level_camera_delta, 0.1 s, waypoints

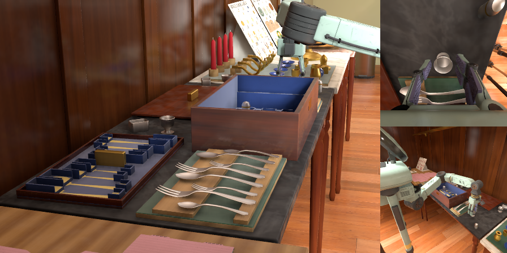R 322 368 1751, 0 100 0, 95 0 -32, 55. Base. Camera 1197, -1 28 96, 100 2 0

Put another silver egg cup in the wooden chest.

R500500500500499500479
